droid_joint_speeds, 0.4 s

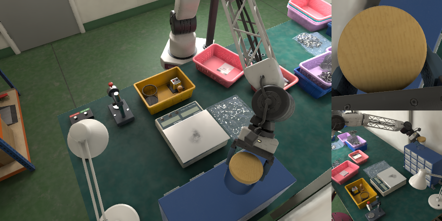R joints -27 27 13 72 -49 40 -107, 1047 422 389, 72 -18 -67, -25 -97 0, 83. Camera 1351 306 994, -58 -20 -79, -28 96 -4

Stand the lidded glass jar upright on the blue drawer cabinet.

[0.00, 0.00, 0.01, 0.00, -0.02, -0.01, 0.02, 0.30]
